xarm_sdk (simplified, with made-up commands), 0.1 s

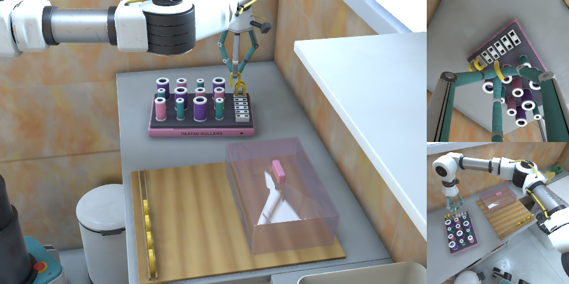R 649 -343 988, 9 12 -99, -93 36 -5, 6, tips 0 -8 199, 12 6 199, -6 2 199. Base. Camera -328 -1226 1678, 58 57 -58, 71 -71 0
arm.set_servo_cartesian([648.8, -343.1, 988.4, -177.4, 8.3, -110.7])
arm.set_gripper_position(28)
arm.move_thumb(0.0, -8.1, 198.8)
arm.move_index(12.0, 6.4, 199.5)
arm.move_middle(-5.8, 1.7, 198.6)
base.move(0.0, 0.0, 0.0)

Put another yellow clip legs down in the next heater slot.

arm.set_servo_cartesian([686.2, -332.6, 964.7, -175.6, 8.5, -103.9])
arm.set_gripper_position(0)
arm.move_thumb(0.0, -6.5, 197.7)
arm.move_index(5.7, 2.6, 197.4)
arm.move_middle(-1.9, 0.8, 197.1)
base.move(0.1, -0.1, 0.0)
